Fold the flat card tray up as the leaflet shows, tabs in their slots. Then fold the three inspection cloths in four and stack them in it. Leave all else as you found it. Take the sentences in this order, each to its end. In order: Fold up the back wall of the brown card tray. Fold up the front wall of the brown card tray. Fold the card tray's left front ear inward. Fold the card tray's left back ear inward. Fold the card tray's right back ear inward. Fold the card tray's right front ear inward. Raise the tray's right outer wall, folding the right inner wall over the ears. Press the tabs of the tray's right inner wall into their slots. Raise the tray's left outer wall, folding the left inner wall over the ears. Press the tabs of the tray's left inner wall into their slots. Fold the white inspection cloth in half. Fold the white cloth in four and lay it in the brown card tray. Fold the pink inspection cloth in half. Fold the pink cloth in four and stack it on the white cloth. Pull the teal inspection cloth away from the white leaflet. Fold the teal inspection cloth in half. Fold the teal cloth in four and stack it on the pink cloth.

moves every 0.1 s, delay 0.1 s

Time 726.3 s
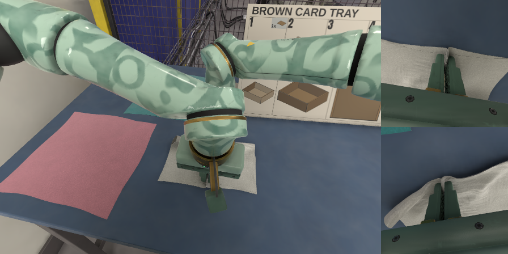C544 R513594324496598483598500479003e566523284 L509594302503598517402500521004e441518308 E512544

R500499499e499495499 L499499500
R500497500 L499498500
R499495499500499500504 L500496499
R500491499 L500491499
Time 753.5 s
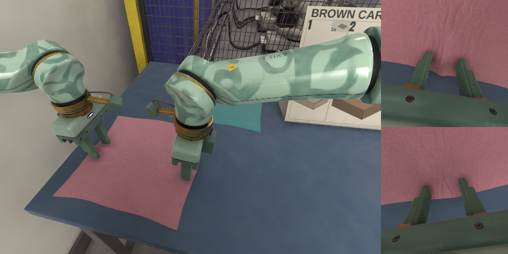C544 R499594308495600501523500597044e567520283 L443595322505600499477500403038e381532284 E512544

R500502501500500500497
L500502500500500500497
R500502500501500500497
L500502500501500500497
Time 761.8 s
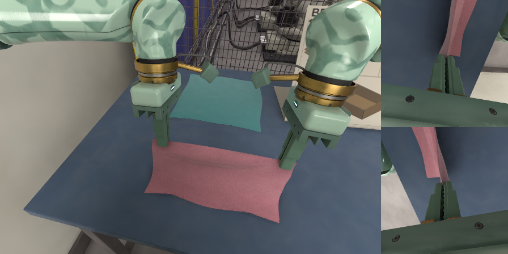C544 R543574297489596476522526594002e604511263 L487575310499596473477474406002e417518304 E512544

R508524527495500501500 L507524527495500502500
R507523525496500501500 L506522525495500501500
R506520523496499501500 L504520523496500501500
R506516520495499501500 L504517521496500501500
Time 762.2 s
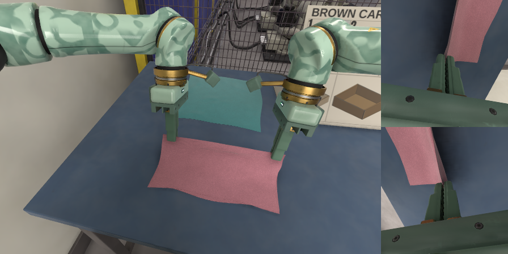C544 R546584309487594467521535591002e598518271 L490585322497593465478465409002e426523308 E512544

R506513518495500501500 L504513519495500501500
R505510516496500500500 L504509517496500502500
R504506513498500500500 L502506513498500501500
R502502507 L501502507
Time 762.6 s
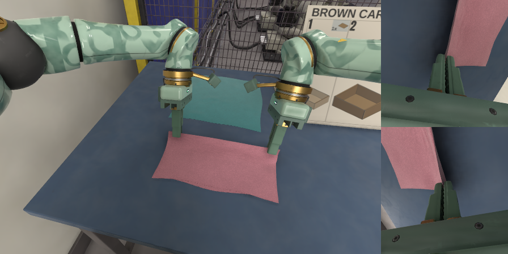C544 R548590317485591460520542589002e591524276 L492590330496591458478458412002e437528310 E512544

hold
R501499499500500499500 L499499499500501501500
hold
hold
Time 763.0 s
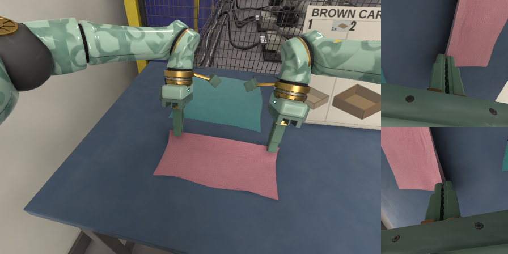C544 R548590319485591460520542589002e589525278 L492591332496590458478458412002e439529310 E512544

R500497500500500500540 L499497501500500500540
R501495502500500500540 L500495503501500500540
R501489505503500499522 L502489505503500500531
R501483507506500498500 L502483507506499499500
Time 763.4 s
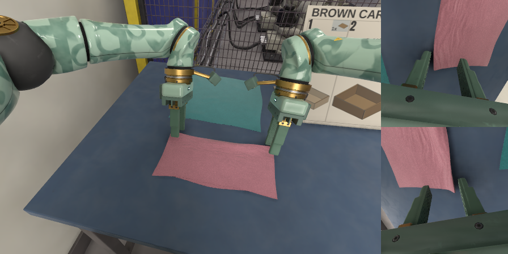C544 R548589320485591461520542589044e588525278 L492590333496591458478459412043e440528310 E512544

R501480506508500498500 L502481506508499498500
R501483504508500498500 L501483504508500498500
R501489502 L500489502
L500496500
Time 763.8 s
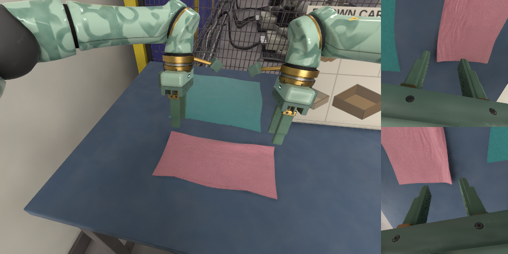C544 R549582322488595471521531593044e590520276 L493583336498595468477469408044e437523309 E512544

hold
hold
R500492501504500499515 L500492501504500499515
R500485503508501498500 L501485502508501498500
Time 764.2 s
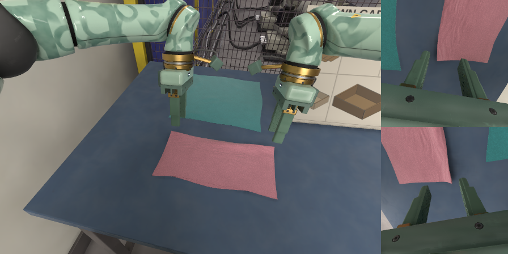C544 R549581322488595471521531593044e590519275 L493582336498595469477469408049e437523309 E512544

R500486500506506497500 L500485496508506497500
R500491498502511497500 L498490491506511497500
R499494497501514498500 L497493489505513497500
R499493497501514497500 L498493488504514496500
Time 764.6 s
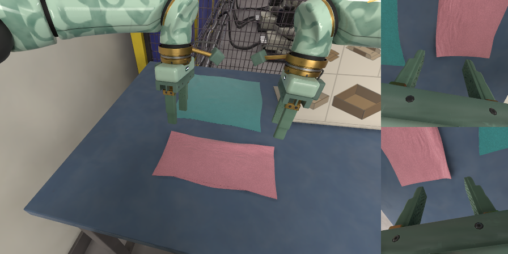C544 R549576323490597479533523592059e592515273 L492577334500598480466481408059e432519307 E512544

R499492496501514497500 L498492488505514496500
R499493496501514497500 L497492488505513497500
R500494497501514497500 L498492488505514497500
R499494497500514497500 L499493488504514497500
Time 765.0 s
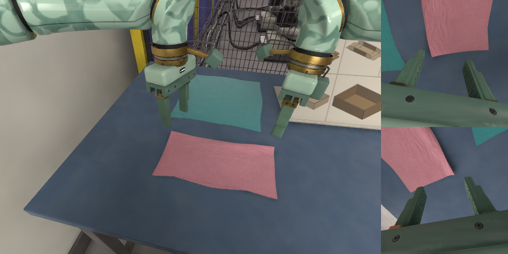C544 R549574321491598483553519583059e594513271 L491574329502599488446490416059e426516306 E512544

R498495498500515497500 L499496488504515498500
R497498498499515497500 L500498489504516499500
R496499499499515498500 L501499489504516499500
R496500499499516498500 L501499488505516499500
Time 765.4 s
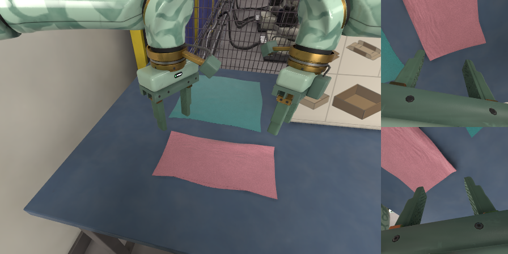C544 R548572321492598484571517568059e595512270 L491572324503600494428498431059e422515304 E512544

R496500499498516497500 L500499488505516500500
R496499499498516497500e495495500 L500499489504516500500
R496499499499516497500e497497500 L501500489504516500500
R496499498499515497500e498500501 L501499488505516499500
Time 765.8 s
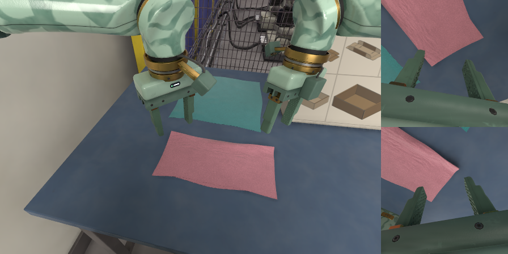C544 R546573321492598484587515548059e593512271 L491573319503600500413502451059e420513303 E512544

R497500498499515498500e498500502 L501499488505516499500
R496499499499516498500 L500499489504515500500
R496499499499516497500 L501500489504515500500
R496499499499516497500 L502499488504516500500
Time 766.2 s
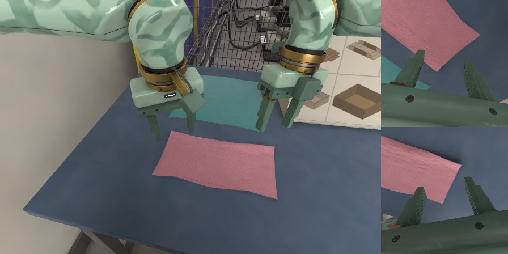C544 R545572320492598484596512525059e592511271 L492572314504600507404506474059e418512302 E512544

R492500500499514497500 L506500488504515501500
R487502502499512497500 L511502489503513501500
R485503504499512497500 L513503489503512502500
R485502503499512497500 L512502489503512502500
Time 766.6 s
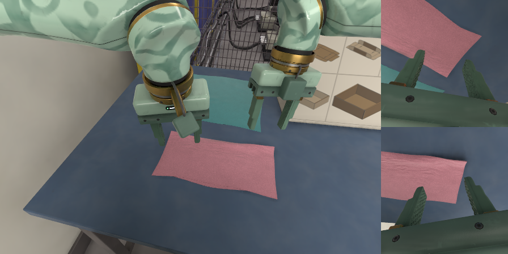C544 R540573321494598484600507504059e589511273 L495573310505599511400506496059e420511302 E512544

R486502502499512497500 L512502489503512502500
R486502503500512497500 L513502489503512502500
R485502504500512498500 L513502489503512502500
R484502503500511498500 L514503490503511502500
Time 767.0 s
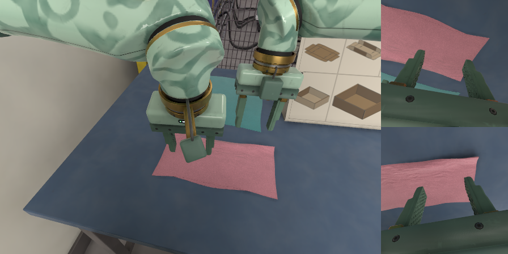C544 R534574322496599483599502485059e583512276 L501574305504599515401502515059e426509303 E512544

R481504503500507498500 L518505492502507501500
R477506503 L523507494
R475506504 L525508496
R477505504 L523507496500500500500
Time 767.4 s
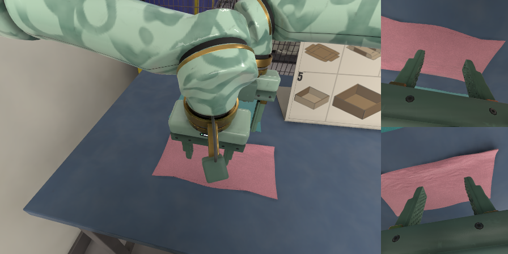C544 R525576324496598483597500477059e575513279 L509577302504598517403500523059e436509304 E512544

R485503501 L514504497
hold
hold
hold
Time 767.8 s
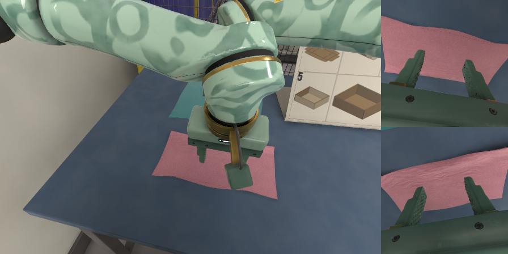C544 R520578325496599483597500477059e570515281 L514578301504598517403500523059e443510305 E512544

hold
hold
R501499500
hold
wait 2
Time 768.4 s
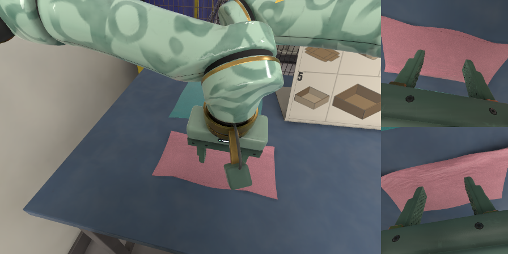C544 R520578325496599483597500477059e570515280 L514578301504598517403500523059e442510305 E512544

R498511498 L498510500
R496522497 L497521500
R495526498 L496526501
R495523497 L496524500
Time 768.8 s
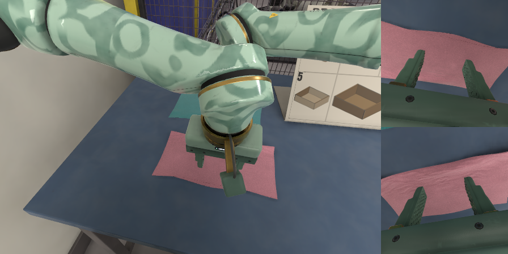C544 R519584324496598483597500477059e570518281 L513585302504598517403500523059e442513306 E512544

R496516497 L497517499
R499510499 L499510500
R500508499 L500508500
R500507499 L500507499
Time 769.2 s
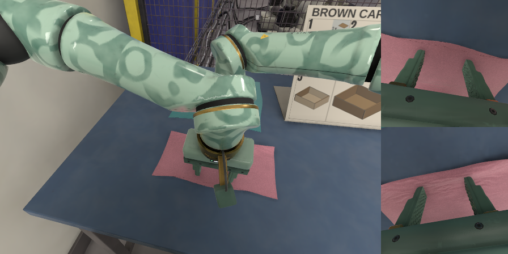C544 R518591324496599483597500477059e570522283 L513592302504598517403500523059e443517307 E512544

R500505500 L500505499
R500503500 L500503499
R500502499 L500502500
R500502499 L500502500
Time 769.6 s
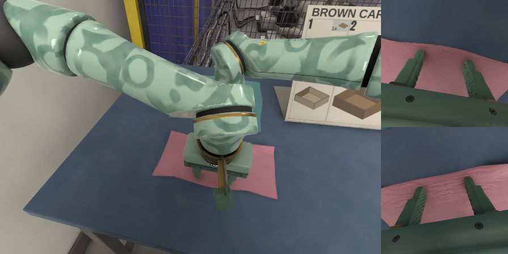C544 R518593324496599483597500477059e570524283 L513594302504598517403500523059e443519308 E512544

hold
hold
R500502500499500500497 L500502500500500500497
hold
R500502499500500500500 L500502500500500500497
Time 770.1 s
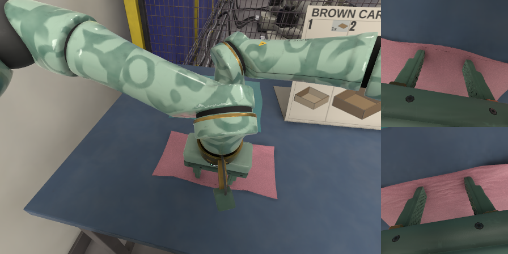C544 R518593324496599483597500477059e570524283 L513594302504598517403500523056e443519308 E512544

R500502499500500500497
L500502499500500500497
R500502499500500500497
L500502500500500500497
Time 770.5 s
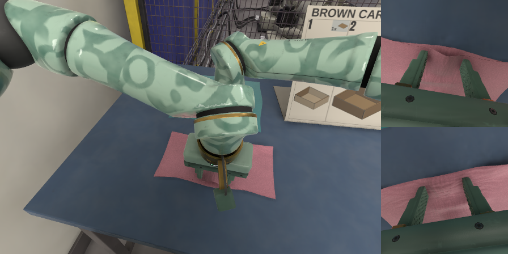C544 R518593324496599483597500477054e570524283 L513594302504598517403500523051e443519308 E512544

R500502500500500500497
L499502500500500500497
R500502499499500500497
L500502500499500500497
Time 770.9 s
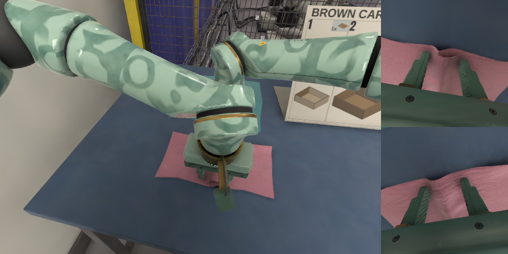C544 R518593324496599484597500477048e570524283 L513594302504598517403500523045e443519308 E512544

R500502500500500500497
L500502500500500500497
R500502499500500500497
L499502500500500500497
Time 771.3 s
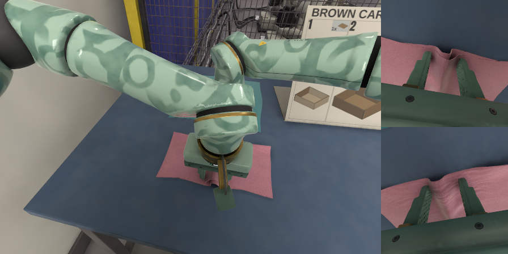C544 R518593324496599483597500477043e570524283 L513594302504598517403500523040e443519308 E512544

R500502500500499500497
L500502500500500500497
R500502499500500500497
L500502500500500500497
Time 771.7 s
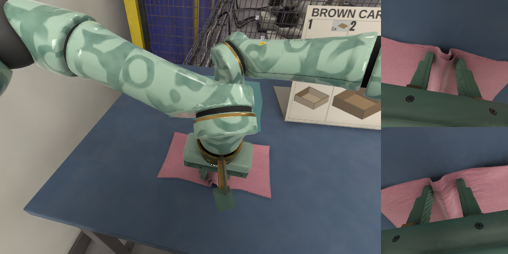C544 R518593324496599484597500477037e570524283 L513594302504598517403500523034e443519308 E512544

R500502500499500500497
L499502500500500500497
R500502499500500500497
L500502500500500500497
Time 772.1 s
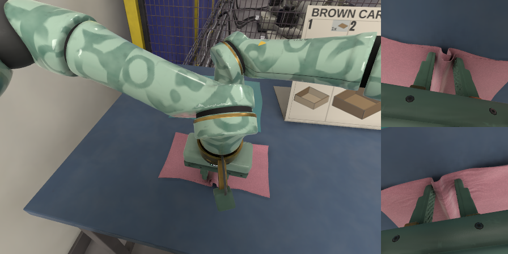C544 R518593324496598483597500477031e570524283 L513594302504598517403500523029e443519308 E512544

R500502499500500500497
L500502499500500500497
R500502500499500500497
L499502500500500500497
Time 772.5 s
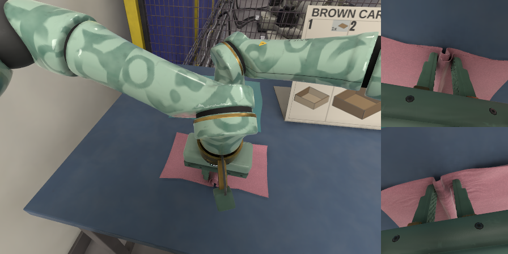C544 R518593324496599484597500477026e570524283 L513594302504598517403500523023e443519308 E512544

R500502499500500500497
L500502500500500501497
R500502500500500500497
L500502500499500500497
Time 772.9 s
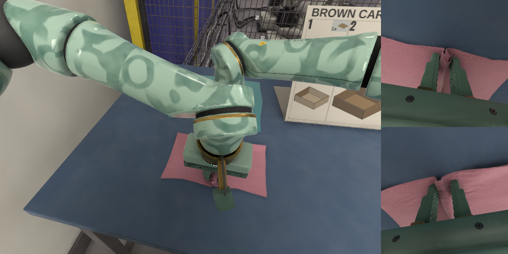C544 R518593324496599484597500477020e570524283 L513594302504598517403500523017e443519308 E512544

R500502499500500500497
L499502500500500500497
R500502500499500500497
L499502500500500500497
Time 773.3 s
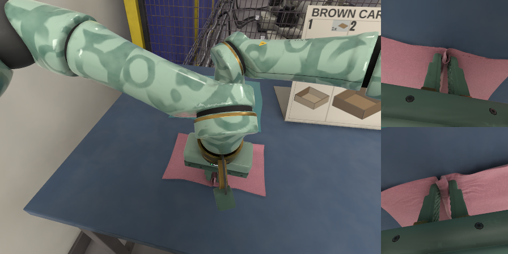C544 R518593324496599484597500477015e570524283 L513594302504598517403500523012e443519308 E512544

R500502499500500500497
L500502499500500500497
R500502500
hold
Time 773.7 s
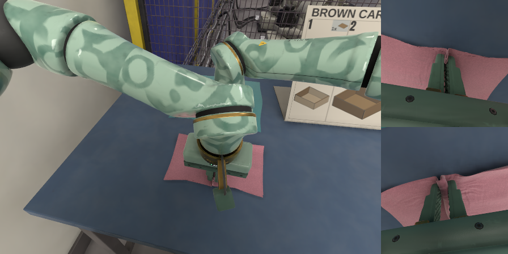C544 R518593324496599484597500477013e570524283 L513594302504598517403500523004e443519308 E512544

hold
hold
L500502500500500500507
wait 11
R500501500500500500494 L500501499499500500490
R500499500500500500494 L500499499
R500497500500500500494 L499498500
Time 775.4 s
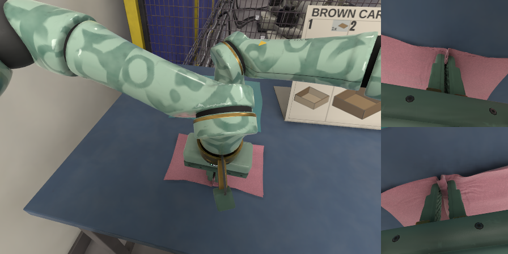C544 R518593324496599483597500477004e570524283 L513594302505598517403501523004e443519308 E512544

R500495500 L499495499
R500491499 L500491499
R500487499 L500487499
R500484500 L500484499
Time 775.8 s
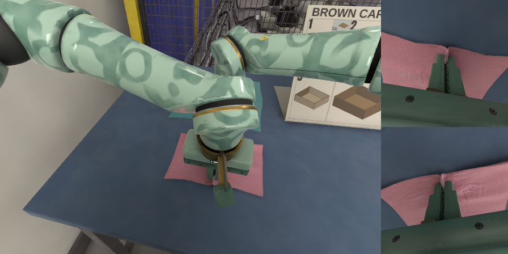C544 R518590324496599483597500477003e570523283 L513591302505599517403501523004e442517307 E512544

R500483500 L500483499
R500482500 L500482499
R500484499 L500484499
R500490500 L500490499
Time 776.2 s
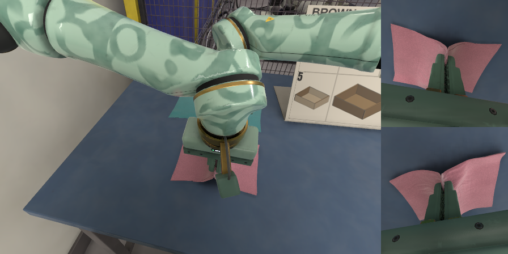C544 R518583324496599483597500477003e570519282 L513584302505598517403501523004e441513306 E512544

hold
hold
hold
R500488499 L500488499
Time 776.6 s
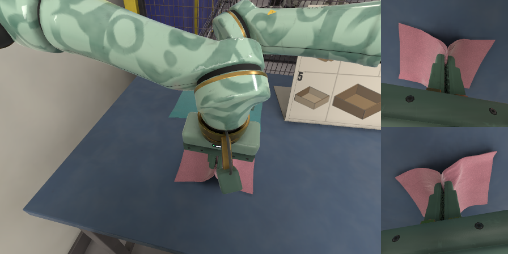C544 R518581324496599483597500477003e569517281 L513582302505598517403501523004e441512305 E512544

R500477499 L500477499
R499472499 L499472499
R499473500 L499473499
R500473500 L500474499
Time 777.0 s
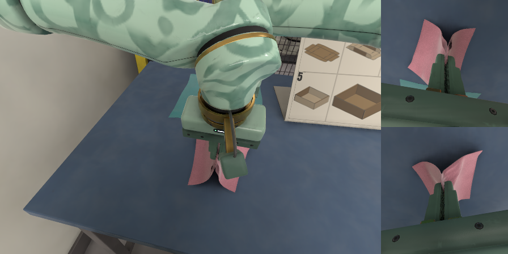C544 R518572324496599483597500477003e569513280 L513573302505598517403501523004e440508304 E512544

R500473500 L500473499
R496471500 L496471499
R492470500 L492470499
R490470500 L490470499
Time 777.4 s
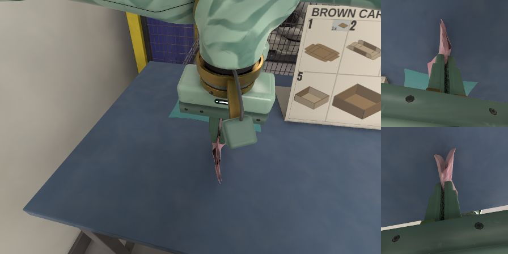C544 R516560324496598483597500477003e566507278 L511561302505598517403501523004e438501300 E512544

R490469500 L489470499
R490469500 L490470499
R491472499 L491472499
R495482499 L494482498
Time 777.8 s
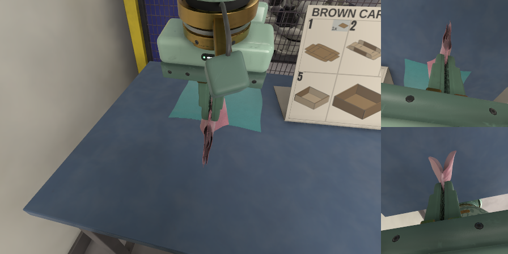C544 R512547324496598483597500477003e558502276 L507547302505598517403501523004e433495296 E512544

hold
hold
hold
R500500500
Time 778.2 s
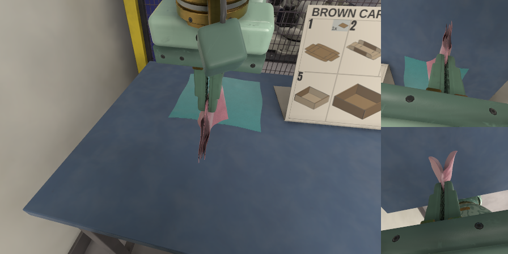C544 R511544324496598483597500477003e555500274 L506545302504599517403500523004e432493294 E512544

hold
hold
hold
hold
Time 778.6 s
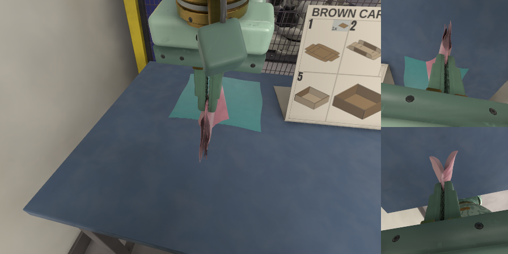C544 R511544324496598483597500477003e555500275 L506545302504599517403500523004e432493294 E512544

L500500499 B500499500
B500495500
B500489500
B500482499
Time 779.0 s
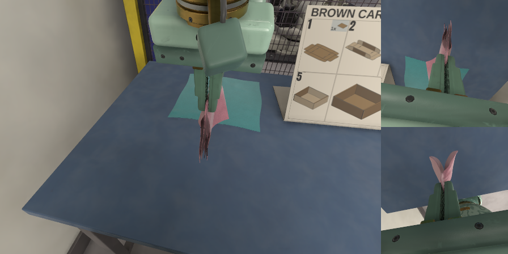C544 R511544324496598483597500477003e554500275 L506545302505599517403501523004e431493294 E512544

B500476499
B500469500
B500463500
B500458499
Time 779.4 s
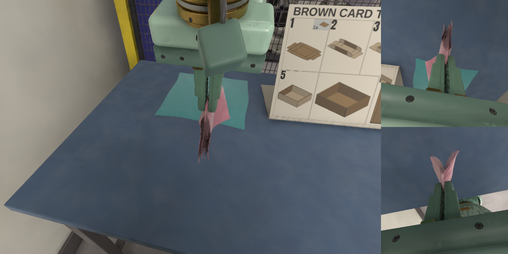C544 R511544324496598483597500477003e553500275 L506545302505599517403501523004e430493295 E512544

B500453498
B500448499
B500444499
B500440499
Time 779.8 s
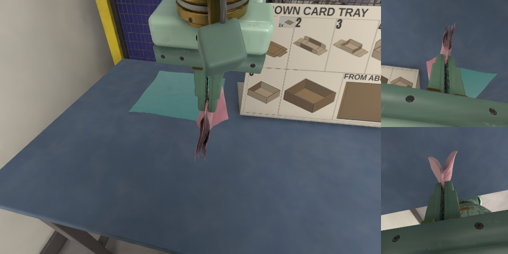C544 R511544324496598483597500477003e552500275 L506545302505599517403501523004e429493295 E512544

B500436498
B500433498
B500431499
B500430499
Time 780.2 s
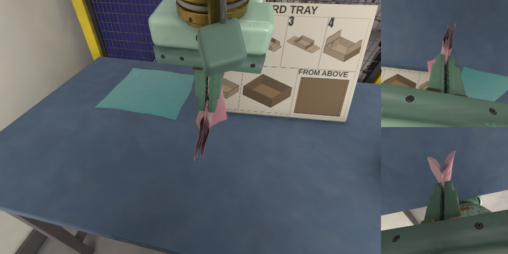C544 R511544324496598483597500477003e551500275 L506545302504599517403500523004e428493295 E512544

B500429498
B500428498
B501429499
B501430499
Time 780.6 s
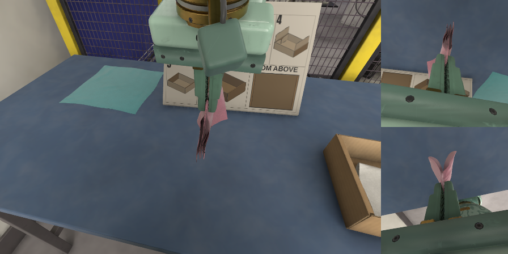C544 R511544324496598483597500477003e551500275 L506545302504599517403500523004e428493295 E512544

B500431498
B500433498
B500436498
B500439499
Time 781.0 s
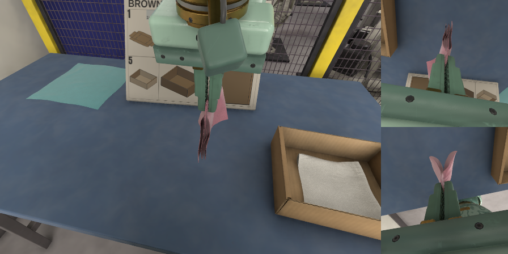C544 R511544324496598483597500477003e551500276 L506545302504599517403500523004e428493295 E512544

B500443499
B500447499
B500452499
B500457499
